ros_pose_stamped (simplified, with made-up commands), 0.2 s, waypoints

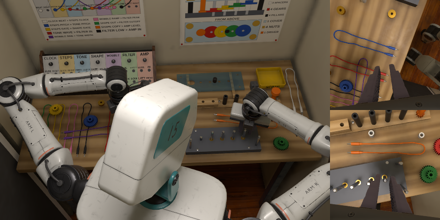R 504 -187 84, 20 0 -98, 0 -100 0, 22. L 359 220 148, 0 0 -100, -70 -71 0, 23. Base. Camera -210 -135 1178, 54 20 -82, 30 -95 -3
right_pose: {position: {x: 0.5043, y: -0.1873, z: 0.0838}, orientation: {x: 0.995, y: 0.002, z: 0.102, w: 0.001}}
right_gripper: {position: 0.0224}
left_pose: {position: {x: 0.3592, y: 0.2199, z: 0.1484}, orientation: {x: 0.925, y: -0.381, z: -0.001, w: 0.001}}
left_gripper: {position: 0.0226}
base: {forward: 0.0000, left: 0.0000, turn_left: 0.000}

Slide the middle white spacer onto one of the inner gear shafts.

right_pose: {position: {x: 0.5121, y: -0.1837, z: 0.1038}, orientation: {x: 0.995, y: 0.011, z: 0.102, w: 0.000}}
right_gripper: {position: 0.0364}
left_pose: {position: {x: 0.3592, y: 0.2198, z: 0.1481}, orientation: {x: 0.925, y: -0.381, z: -0.001, w: 0.001}}
base: {forward: -0.0001, left: 0.0000, turn_left: 0.000}
